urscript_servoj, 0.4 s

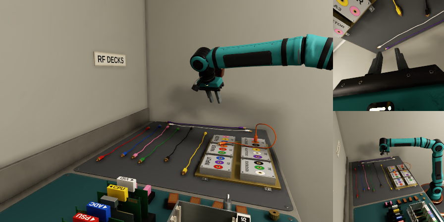R joints 17 8 85 -32 92 96, 663 -304 191, -21 -49 -84, 92 -39 -1, 32. Base. Camera 520 740 342, 35 -92 -19, -93 -35 -1
servoj([0.2908, 0.1353, 1.4762, -0.5614, 1.5981, 1.6796])
rq_move(180)
set_base([0.000, 0.000, 0.0000])

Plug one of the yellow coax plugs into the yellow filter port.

servoj([0.2168, 0.1757, 1.6897, -0.9069, 1.3259, 1.7567])
set_base([0.000, 0.000, 0.0002])
